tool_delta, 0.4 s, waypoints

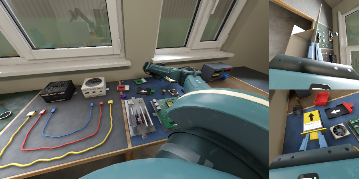R 261 395 643, 80 59 13, 16 1 -99, 27. L -550 26 -289, -68 65 35, -2 -50 87, 2. Base. Head -42 38. Camera 463, 0 62 79, 100 0 0

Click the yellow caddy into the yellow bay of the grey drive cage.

R505500496500501500474 L500500499499500500498
